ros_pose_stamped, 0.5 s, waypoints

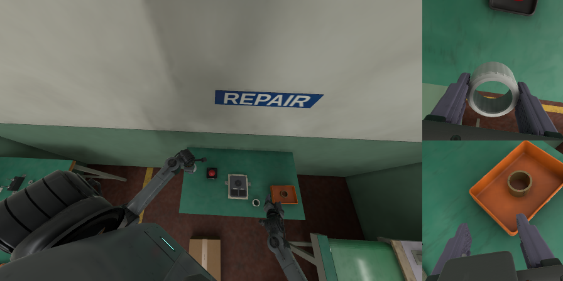R 445 -263 73, 68 1 -74, 1 -100 -1, 62. L 302 261 103, 0 0 -100, -84 -54 0, 58. Base. Camera 208 35 1004, 33 24 -91, 59 -80 0
right_pose: {position: {x: 0.4446, y: -0.2628, z: 0.0727}, orientation: {x: -0.932, y: -0.003, z: -0.363, w: 0.004}}
right_gripper: {position: 0.0616}
left_pose: {position: {x: 0.3021, y: 0.2610, z: 0.1026}, orientation: {x: 0.877, y: -0.481, z: 0.001, w: 0.002}}
left_gripper: {position: 0.0582}
base: {forward: 0.0000, left: 0.0000, turn_left: 0.000}

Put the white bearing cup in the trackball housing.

right_pose: {position: {x: 0.3542, y: -0.1945, z: 0.0667}, orientation: {x: -0.934, y: 0.068, z: -0.350, w: -0.026}}
left_pose: {position: {x: 0.3022, y: 0.2610, z: 0.1027}, orientation: {x: 0.877, y: -0.481, z: 0.002, w: 0.002}}
left_gripper: {position: 0.0488}
base: {forward: 0.0001, left: 0.0001, turn_left: 0.000}
